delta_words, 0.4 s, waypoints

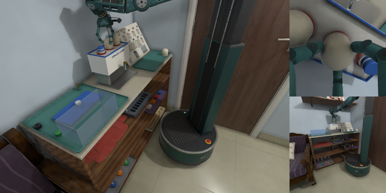R -249 309 1016, 0 100 1, -44 1 -90, 52, tips 0 -35 152, 29 17 152, -29 17 152. Base. Camera 1362, -1 61 79, 100 2 0

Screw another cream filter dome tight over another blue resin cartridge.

R right 1 up 1 away 1 cw 1 open 2t500499500i501500500m499500500 B500500500
